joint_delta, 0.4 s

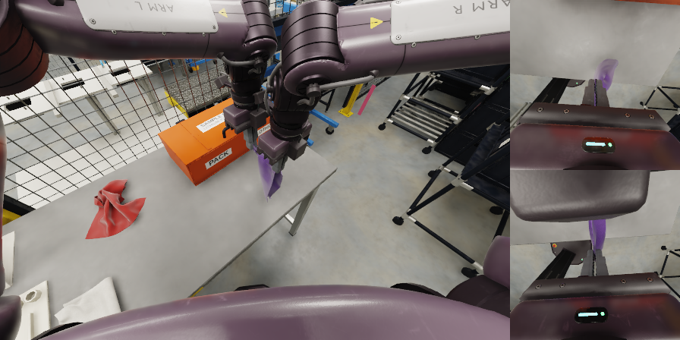R joints 131 31 -113 118 -71 28 140, 413 -95 254, 4 3 -100, 58 -81 0, 4. L joints 124 0 -117 77 -69 44 22, 499 -36 253, -8 -5 -100, 58 -82 -1, 3. Torso joints 769. Base. Head -6 53. Camera 130 -10 622, 60 -6 -80, -10 -100 0

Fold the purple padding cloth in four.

R452444526520525457586496 L484601514635518419539497 B500500500
